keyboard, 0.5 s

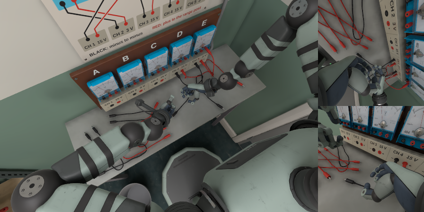R 120 700 311, -40 77 -49, -66 13 74, 12, tips 14 22 90, 15 57 91, 5 36 62, -8 34 55. L 50 596 275, 53 6 84, 7 -100 2, 11, tips 14 -23 90, 15 -56 91, 5 -36 63, -9 -34 55. Base. Camera 762, -1 93 38, 100 1 0

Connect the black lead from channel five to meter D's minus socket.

R> a19 f22 s18 i6 q5 j3
